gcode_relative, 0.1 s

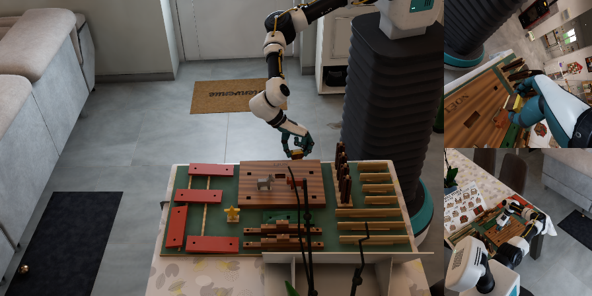R 342 -532 158, 33 -1 -94, 4 100 0, 39, tips 15 19 124, 23 73 126, 6 73 126, -10 43 56, -22 42 51. Base. Camera 1486 -908 1254, -75 8 -66, 18 98 -9

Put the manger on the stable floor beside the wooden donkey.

G91 G1 X-1.2 Y-1.7 Z-1.3 A0.0 B0.0 C0.0 S24.7
M100 (base) -0.3 -0.3 0.0
